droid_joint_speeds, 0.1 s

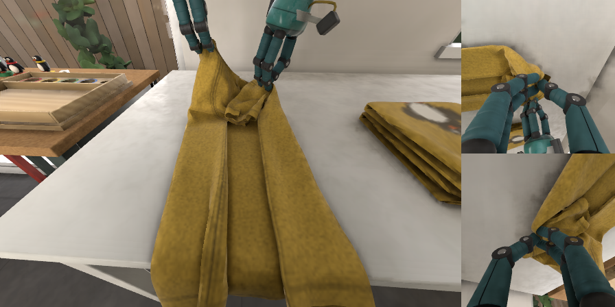R joints 101 46 -79 84 -87 71 104, 560 -57 66, 4 20 -98, -71 70 11, 0, tips 0 -5 146, 12 6 147, -12 3 147. L joints 97 52 -64 103 -103 83 71, 545 74 138, 26 -13 -96, 97 1 26, 0, tips 0 7 146, 12 -6 146, -12 -6 146. Torso joints 425. Base. Head 3 42. Camera 185 5 184, 74 4 -67, 5 -100 0

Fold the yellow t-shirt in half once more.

[0.01, 0.04, -0.01, 0.00, -0.01, 0.03, 0.29, 1.00, 0.000, 0.000, 0.000, 0.000, 0.000, 0.000, 0.000, 0.000, 0.000, -0.03, -0.04, 0.02, -0.19, 0.10, -0.02, -0.08, 1.00, 0.000, 0.000, 0.000, 0.000, 0.000, 0.000, 0.000, 0.000, 0.000, 0.000, 0.000, 0.000, 0.00, 0.00, 0.00]
